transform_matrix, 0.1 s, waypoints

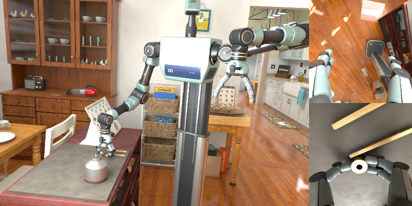R 359 -357 15, 0 2 -100, -16 99 2, 26, tips 0 -26 129, 12 17 131, -12 18 130. L 358 374 500, 0 0 -100, 0 -100 0, 126, tips 0 75 145, 12 -74 147, -12 -74 147. Base. Camera 1339 659 667, -81 -55 -21, -57 82 5
right matrix: -0.988 -0.157 -0.005 0.359 -0.157 0.987 0.020 -0.357 0.002 0.020 -1.000 0.015; gripper: 0.026; thumb: 0.000 -0.026 0.129; index: 0.012 0.017 0.131; middle: -0.012 0.018 0.130
left matrix: 1.000 0.000 -0.002 0.358 0.000 -1.000 -0.001 0.374 -0.002 0.001 -1.000 0.500; gripper: 0.126; thumb: 0.000 0.075 0.145; index: 0.012 -0.074 0.147; middle: -0.012 -0.074 0.147
base: 0.000 0.000 0.000

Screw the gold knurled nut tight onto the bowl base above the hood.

right matrix: -0.989 -0.151 -0.002 0.359 -0.151 0.988 0.018 -0.357 0.000 0.018 -1.000 0.015; gripper: 0.011; thumb: 0.000 -0.021 0.128; index: 0.012 0.012 0.129; middle: -0.012 0.013 0.129
left matrix: 1.000 0.000 -0.001 0.358 0.000 -1.000 -0.001 0.374 -0.001 0.001 -1.000 0.500
